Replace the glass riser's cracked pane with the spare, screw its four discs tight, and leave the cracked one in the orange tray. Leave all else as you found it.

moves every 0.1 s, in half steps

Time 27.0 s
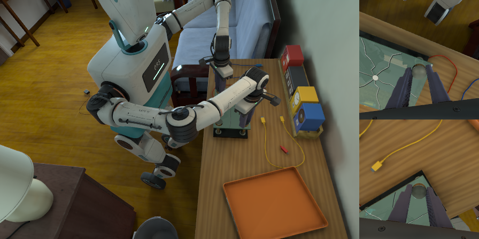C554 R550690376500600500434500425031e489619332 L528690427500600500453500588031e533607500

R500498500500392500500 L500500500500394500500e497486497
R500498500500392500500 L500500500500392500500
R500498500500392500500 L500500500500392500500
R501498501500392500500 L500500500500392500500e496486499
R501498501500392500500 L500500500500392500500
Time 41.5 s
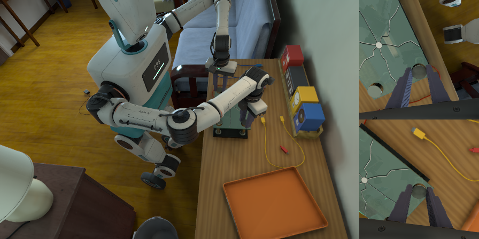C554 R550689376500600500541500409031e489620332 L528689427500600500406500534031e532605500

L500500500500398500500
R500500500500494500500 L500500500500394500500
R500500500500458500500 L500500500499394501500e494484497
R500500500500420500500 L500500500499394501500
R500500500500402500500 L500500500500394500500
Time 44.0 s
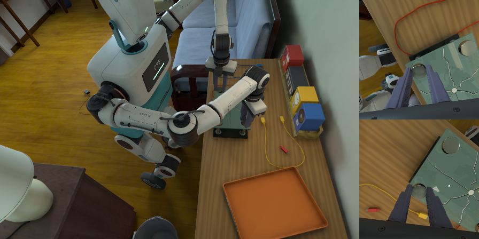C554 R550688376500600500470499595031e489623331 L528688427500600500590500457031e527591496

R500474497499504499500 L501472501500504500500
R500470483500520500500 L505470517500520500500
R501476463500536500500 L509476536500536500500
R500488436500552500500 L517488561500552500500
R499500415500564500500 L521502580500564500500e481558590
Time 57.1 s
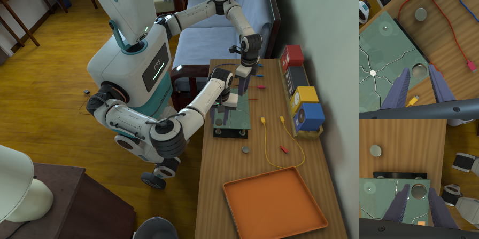C554 R522690379500600500403500525041e480612318 L556690423500600500568501573041e537616496

L500500500501562499500
L500500500500522500500
L500500500
hold
R500500500500500500460 L500500500500500500460
L500500500
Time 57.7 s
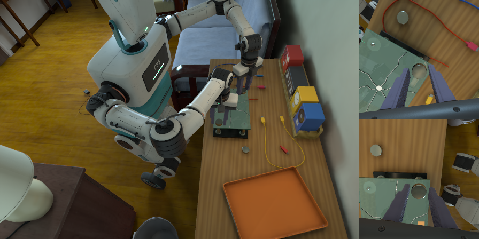C554 R522690379500600500403500524041e480612318 L556690423500600500586500551041e537616495

hold
hold
hold
hold
L499500499500492500500
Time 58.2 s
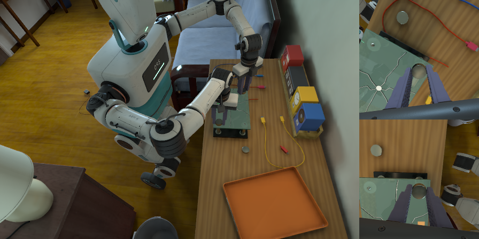C554 R522690379500600500403500524031e480612318 L556690423500600500586500551031e537616496

L499500499500454500500
L499500499500414500500
L499500499500396500500e499488499
R500500500500492500500 L499500499500394500500
R500500500500454500500 L499500499500392500500
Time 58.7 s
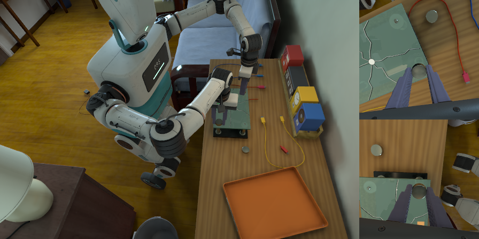C554 R522690379500600500403500524031e480612318 L556690423500600500539500592031e536614495

R500500500500414500500 L499500499499392501500
R500500500500396500500 L499500499499392501500e497488500
R500500500500392500500 L499500499500392500500
R500500500500392500500e500502500 L499500499500392500500
R500500500500392500500 L499500499497392500500
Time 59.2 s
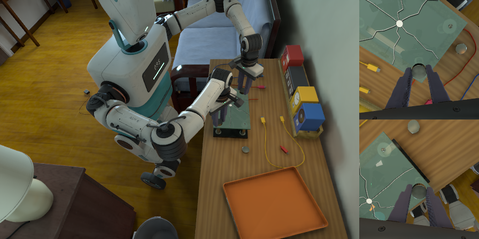C554 R522690379500600500417500444031e480615317 L556690423500600500443500582031e536612495

R500500500500392500500 L500500497499392499500
R500500500500392500500 L500500497499394499500e497488500
R500500500500390500500 L500500497497394500500
R500500500500390500500 L500500497499392499500
R500500500500392500500 L500500497499392499500e497486497
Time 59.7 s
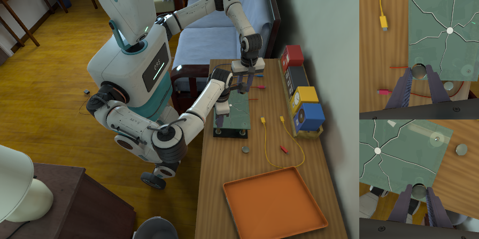C554 R522690379500600500515500401031e480618317 L556690423500600501401500485031e536610494

R500500500500392500500 L500500497499392499500
R500500500500392500500 L500500497499392499500
R500500500500392500500 L500500497499392499500
R500500500499392499500 L500500497499394499500e496484496
R500500500499390499500 L501500499500394497500
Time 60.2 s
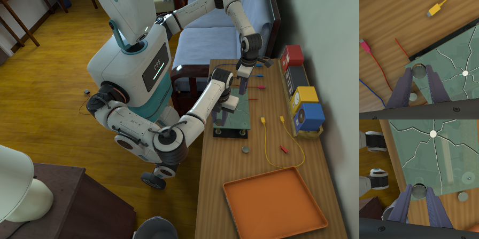C554 R522690379500600501587500451031e480620316 L556690423499600500451500413031e535606494

R500500500500390500500 L501500499500392497500
R500500500500392500500 L501500499500392500500
R500500500500392500500 L501500499500392500500
R500500500500392500500e500498500 L501500499500392500500e496482493
R500500500500392500500 L501500499500392500500
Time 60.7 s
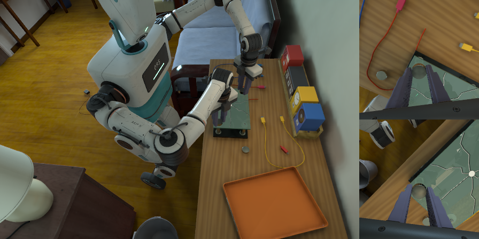C554 R522690379499600500582500558031e480622317 L556690423500600500557500418031e534603492

R500500500500390500500 L501500499500392500500
R499500501500390500500 L500500500500394500500
R499500501500392500500 L500500500500400500500
R500500500500392500500 L500500500500436500500
R500500500500392500500
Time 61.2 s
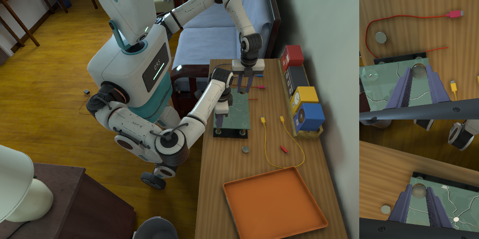C554 R522690379500600500494500600031e481623317 L556690423500600500600500490031e533600491

R500498500500392500500
R500498500500398500500
R499500501500436500500
R499500501500478500500
R500500500500496500500
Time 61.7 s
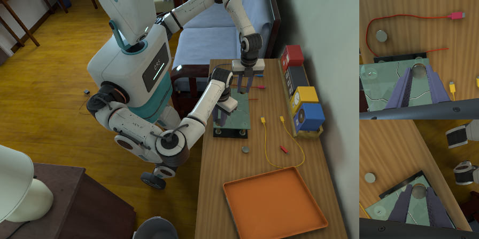C554 R522690379500600500431500573031e481625317 L556690423500600500600500492031e533600491

hold
hold
R500500500500500500510 L500500500500500500510
hold
hold
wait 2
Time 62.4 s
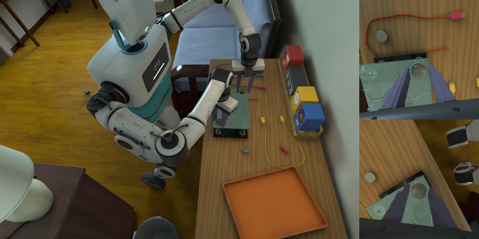C554 R522690379500600500431500572041e481625317 L556690423500600500600500491041e533600491

hold
R500500500500508500500
R500500500500546500500
R500500500500586500500e497488497
R500500500500604500500
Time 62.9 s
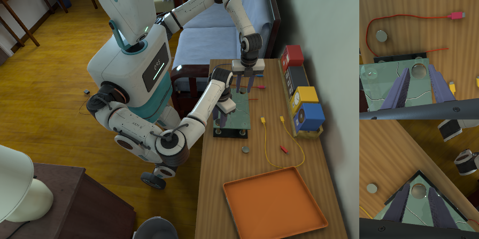C554 R522690379500600500450500587041e481623317 L556690423500600500600500491041e533600491

R500498500500608500500 L500500500500508500500
R500500500500608500500 L500500500500544500500
R500500500501608499500 L500500500500584500500e501506501
R500500500501608499500 L500500500500604500500
R500500500500608500500 L500500500500608500500
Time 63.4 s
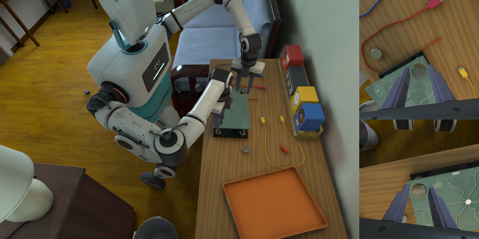C554 R522690379500600500555500583041e480622316 L556690423500600500582500442041e534601492

R500500500500608500500 L500500500500606500500
R500500500500608500500 L500500500501606499500
R500500500500610500500 L500500500500608500500
R500500500500610500500e499488501 L500500500500608500500e503510506
R499500501500608500500 L500500500500608500500
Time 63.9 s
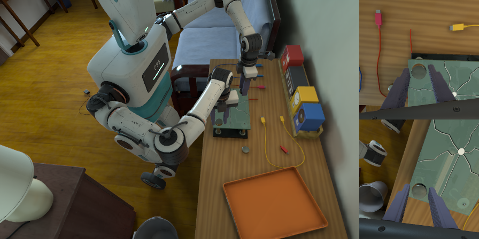C554 R522690379500600500600500496041e480621317 L556690423500600500495500400041e535606493

R499500501501608499500 L499500499500608500500
R500500500501608499500 L500502500500606500500
R501500499500608500500 L501502501500606500500e501508504
R500500500500608500500 L500500500500608500500
R500500500500608500500 L501498499500608500500
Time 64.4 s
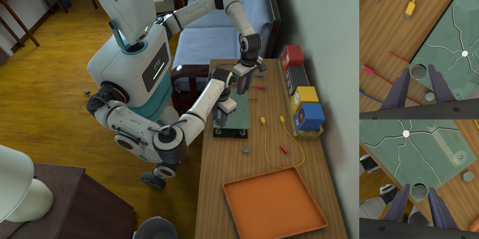C554 R522690380500600500549500413041e480619317 L556690423500600500413500451041e535609494

R500500500500608500500e499486501 L500500500500608500500
R500500500500608500500 L500502500500606500500
R500498500500608500500 L500500500500606500500e500504503
R500500500500608500500 L500500500500608500500
R500500500500608500500 L500500500500608500500
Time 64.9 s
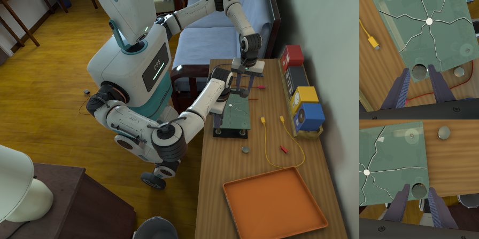C554 R522690379500600500452500412041e480616317 L556690423500600499412500548041e536611495

R500500500500608500500 L500502500500608500500
R500500500500608500500 L500500500500606500500
R500500500500608500500 L500500500500606500500e501504499
R500500500500608500500 L500500500501608499500
R500500500500602500500 L500500500501608499500
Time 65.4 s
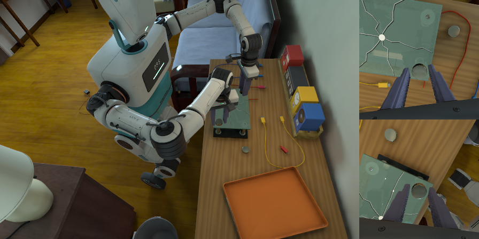C554 R522690379500600500401500485041e480613318 L556690423500600499484501599041e536614495

R500500500500564500500 L500500500501608501500
R500500500500522500500 L500500500501608501500e501506499
Re500492503 L499500499500608500500
L500500500500600500500
L501500501500562500500
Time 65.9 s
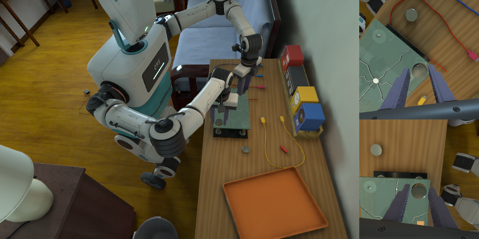C554 R522690379500600500403500523041e480611318 L556690423499600500581500559041e537616495

hold
hold
hold
R500500500500500500460 L499500499500500500460
hold
L500500500
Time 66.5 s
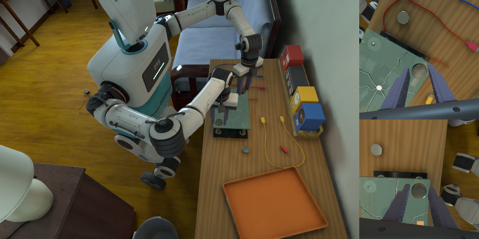C554 R522690379500600500403500523038e480611318 L556690423499600500586500551041e537616495

hold
hold
hold
L500500500500476500500
L500500500500434500500
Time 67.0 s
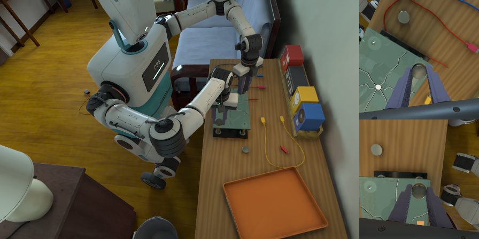C554 R522690379500600500403500523031e480611318 L556690423500600500582500557031e537616495

L500500500500404500500e497490503
L499500499500394500500
R500500500500476500500 L499500499500392500500
R500500500500432500500 L499500499500392500500
R500500500500402500500 L499500499500392500500e497486500
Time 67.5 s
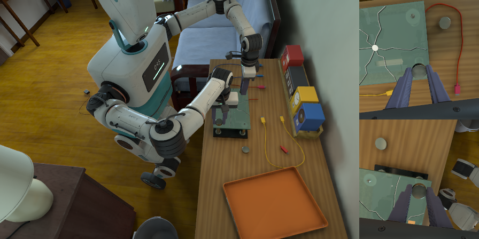C554 R522690379500600500400500500031e480613318 L556690423499600500499500600031e536615495

R500500500500394500500 L499500499500394500500
R500500500500392500500 L499500499500394500500
R500500500500392500500 L497500497500392500500
R500500500500392500500 L497500497500392500500
R500500500500392500500 L499500496500392500500e499488496
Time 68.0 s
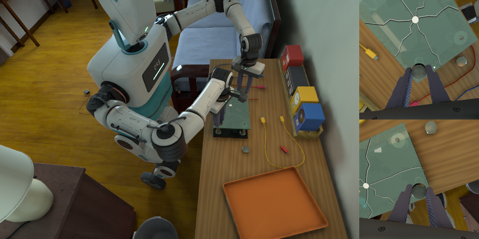C554 R522690379500600500447500415031e480616317 L556690423500600500415500553031e536612495

R500500500500392500500 L499500496500394500500
R500500500500392500500 L499500496499394499500
R500500500500392500500 L500500497499392499500e497488497
R500500500500392500500 L500500497499392499500
R500500500500392500500e501502501 L501500496499392499500
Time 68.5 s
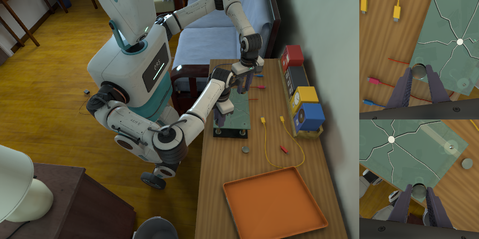C554 R522689379500600500544500410031e480619317 L556690423500600500410500456031e535609494

R500500500500392500500 L501500496499392499500
R500500500500392500500 L501500496499394499500
R500500500500392500500 L501500496499394499500e496484496
R500500500500390500500 L503500497499392499500
R500500500500390500500 L503500497499392499500
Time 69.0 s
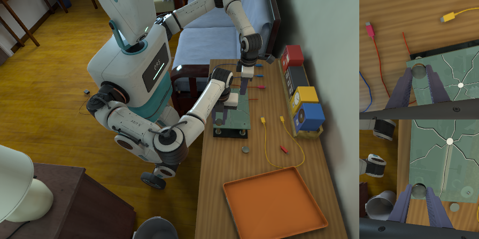C554 R522689379500600500598500480031e480621317 L556690423500600500479500402031e535606493

R500500500500392500500 L501500499500392497500
R499500501500392500500 L501500499500392497500e496482493
R499500501500392500500 L501500499500392500500
R499500501500392500500 L501500499500394500500
R499500501500392500500 L501500499500394500500
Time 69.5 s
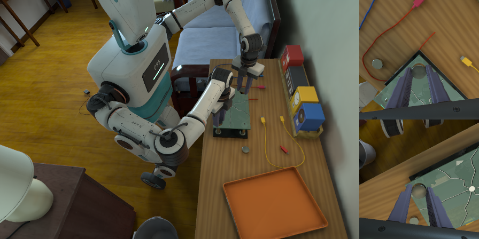C554 R522689379500600500561500579031e480623317 L556690423500600500578500438031e534602492

R499500501500392500500e500498500 L500500500500392500500e494480491
R499498501500390500500 L500500500500416500500
R499498501500390500500 L500500500500460500500
R499498501500392500500
R500498500500392500500
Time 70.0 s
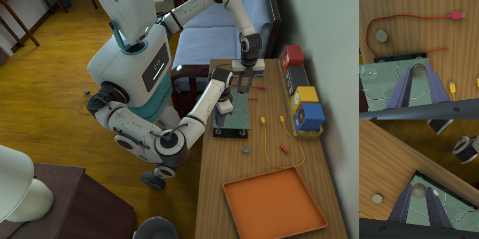C554 R522689379500600500464500593031e481624317 L556690423500600500600500491031e533599491

R500498500500416500500
R500498500500460500500
hold
hold
R500500500500500500510 L500500500500500500510
hold
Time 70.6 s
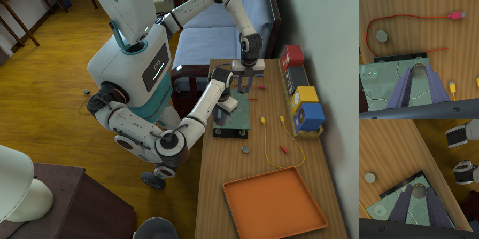C554 R522689379500600500432500573031e481624317 L556690423500600500600500491031e533599491

hold
hold
hold
hold
L500500500500506500500
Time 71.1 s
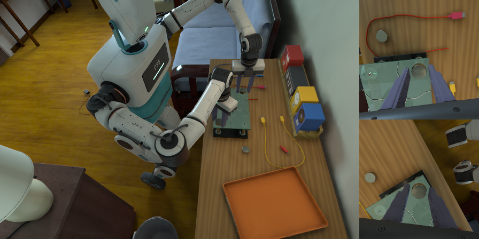C554 R522689379500600500432500573041e481624317 L556690423500600500600500491041e533599491

L500500500500544500500
L500500500500584500500
L501500501500602500500
L500500500500606500500
L500500500500606500500e503510506
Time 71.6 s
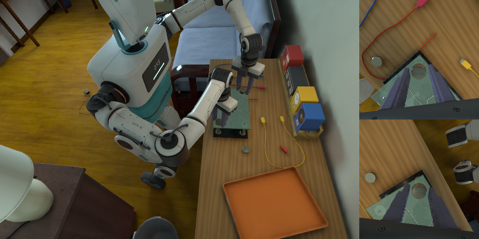C554 R522689379500600500432500573041e481624317 L556690423500600500569500428041e534603492

R499500499500506500500 L500500500500606500500
R499500499500536500500 L500500500500606500500
R500500500500568500500 L500500500500606500500
R501500501500582500500 L500500500500606500500
R499500501500584500500 L500500500500604500500e500506506
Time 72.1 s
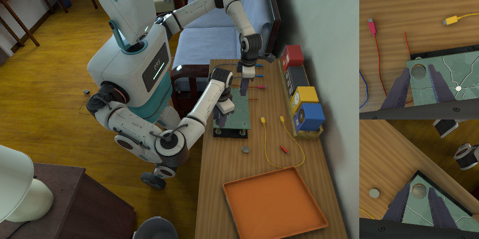C554 R522689379500600500468500595041e481624317 L556690423500600500477500403041e535607493

R499500501500586500500 L500500500500604500500
R500500500500586500500e499492499 L500498500500606500500
R500500500501586501500 L500500500500606500500
R500500500500586500500 L500500500500606500500
R500500500500586500500 L500502500500606500500
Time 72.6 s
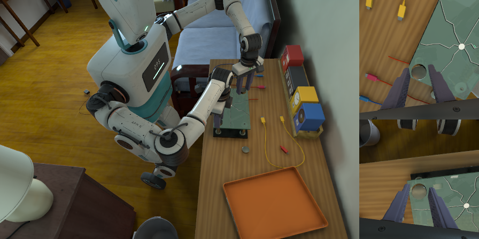C554 R522689379500600500547500589041e480623317 L556689423500600500406500466041e536609494

R501500501500586500500 L500500500500606500500
R501500499500586500500 L500500500500606500500e500506503
R500500500500584500500e497492497 L500500500500606500500
R500500500501584499500 L500500500500606500500
R500500500500586500500 L500500500500606500500
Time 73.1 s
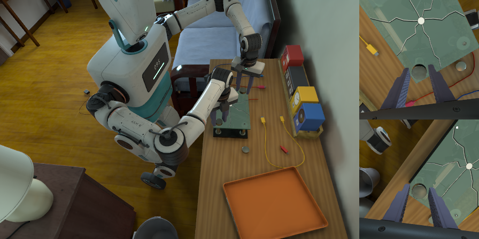C554 R522689379500600500596500528041e480621317 L556689423500600500421500561041e536612495

R500500500500586500500 L500500500500604500500
R500500500500586500500 L500500500500604500500
R500500500500586500500 L500500500501606499500e501504496
R500500500500586500500e500488503 L500500500501606499500
R500500500500586500500 L500500500501606501500
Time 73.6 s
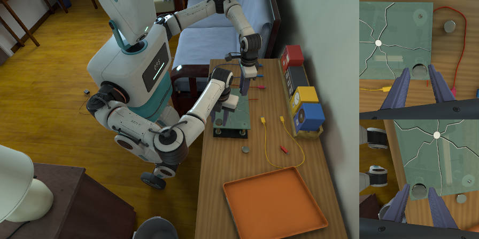C554 R522689379500600500590500457041e480620317 L556690423500600500497500600041e536614495

R500500500500586500500 L500500500501598501500
R500502500500584500500 L500500500500562500500
R500500500500584500500 L500500500
R500500500500586500500 L500500500500504500500
R500500500500586500500
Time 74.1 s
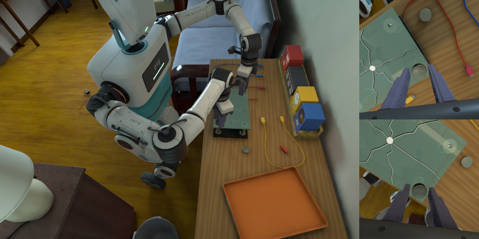C554 R522689379500600500531500405041e480618317 L556689423500600500552500585041e537616495

R500500500500586500500
R500500500499580499500
R500500500499550499500
hold
hold
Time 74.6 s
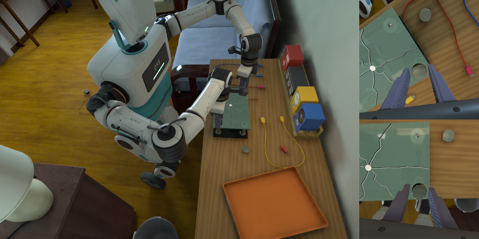C554 R522690380500600500469500405041e480617317 L556689423500600500552500585041e537616495

hold
R500500500500500500460 L500500500500500500460
hold
hold
hold
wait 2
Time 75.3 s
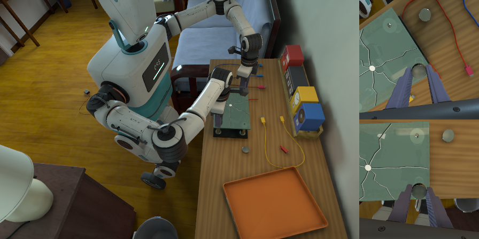C554 R522690379500600500469500405031e480617317 L556689423500600500552500585031e537616495

R500500500500480500500
R500500500500448500500
R500500500500424500500e500500500
R500500500500416500500
R500500500501416501500
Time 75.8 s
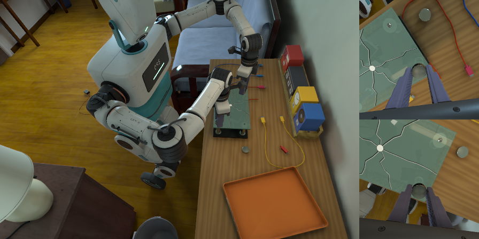C554 R522690379500600500519500402031e480617317 L556689423500600500552500585031e537616495

R500500500501416501500
R500500500500416500500 L499500499500476500500
R500500500500416500500 L499500499500434500500e499490499
R500500500500416500500 L499500499500404500500
R500500500500416500500 L499500499500396500500
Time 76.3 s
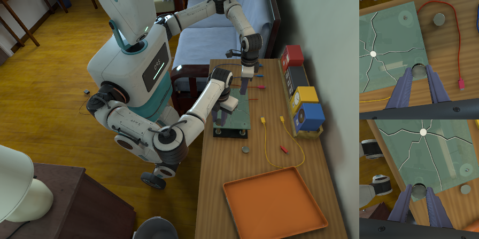C554 R522689379500600500578500438031e480620317 L556689423500600500523500597031e536614495

R499500501500416500500 L499500499500394500500e497490503
R499500501500416500500 L499500499500394500500
R499500501500414500500 L499500499499394499500
R499500501500414500500 L499500499499392499500
R499500501500416500500 L500500497499392501500e499488496
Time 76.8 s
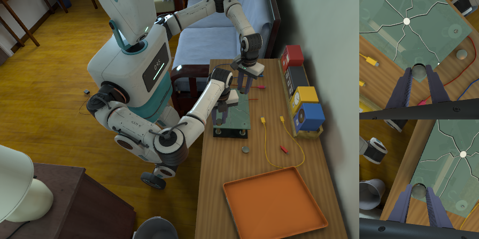C554 R522689379500600500598500520031e480622316 L556689423500600500425500566031e536613495

R499500501500416500500 L500500497497394500500
R499500501500416500500 L500500497499394499500
R499500501499416501500 L500500497499394499500
R499500501499416501500 L500500497499394499500e497488497
R499502501500416500500e500500500 L500500497499392499500
